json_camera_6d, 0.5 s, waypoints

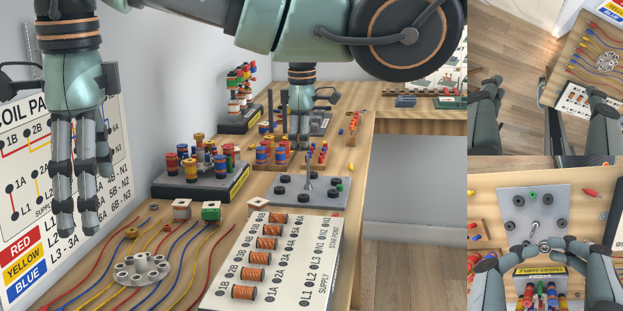R 153 -16 1166, 5 94 32, -28 33 -90, 12, tips 0 -17 130, 12 11 130, -12 13 131. L -149 36 555, 6 94 32, -5 -32 95, 126, tips 0 75 145, 12 -74 147, -12 -74 147. Base. Camera 1288, -5 -94 -32
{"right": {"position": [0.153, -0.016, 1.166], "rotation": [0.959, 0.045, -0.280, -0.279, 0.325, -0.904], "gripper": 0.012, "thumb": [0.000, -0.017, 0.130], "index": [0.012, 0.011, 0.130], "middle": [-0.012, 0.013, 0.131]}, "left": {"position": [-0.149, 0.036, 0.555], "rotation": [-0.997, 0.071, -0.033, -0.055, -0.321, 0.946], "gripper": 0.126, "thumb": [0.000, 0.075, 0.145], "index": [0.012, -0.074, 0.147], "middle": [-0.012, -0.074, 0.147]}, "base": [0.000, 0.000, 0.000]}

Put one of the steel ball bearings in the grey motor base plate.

{"right": {"position": [0.171, -0.014, 1.186], "rotation": [0.959, 0.044, -0.281, -0.280, 0.326, -0.903], "gripper": 0.000, "thumb": [0.000, -0.013, 0.127], "index": [0.012, 0.008, 0.129], "middle": [-0.012, 0.008, 0.129]}, "left": {"position": [-0.149, 0.037, 0.555], "rotation": [-0.997, 0.071, -0.033, -0.055, -0.321, 0.946], "gripper": 0.126, "thumb": [0.000, 0.075, 0.145], "index": [0.012, -0.074, 0.147], "middle": [-0.012, -0.074, 0.147]}, "base": [0.000, 0.000, 0.000]}
